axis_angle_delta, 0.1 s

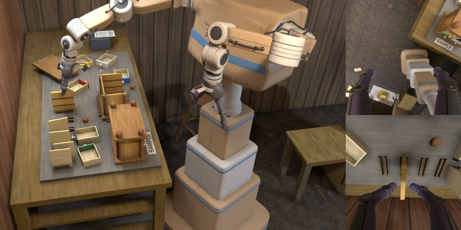R 551 -494 134, 23 -12 -97, 48 88 0, 28, tips 0 -23 146, 0 22 147. L 360 196 322, 0 0 -100, 0 -100 0, 126, tips 0 75 146, 0 -74 147. Base. Camera 1243 956 1205, -54 -58 -61, -75 66 4

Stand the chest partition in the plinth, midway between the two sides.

right position: 0.3 -0.2 -1.2; rotation: -0.36 -0.89 0.27 0.1; thumb: 0.0 -0.1 0.0; index: 0.0 0.1 0.0
left position: 0.0 0.0 0.0; rotation: -0.80 -0.60 0.05 0.1
base: 0.0 0.0 0.0
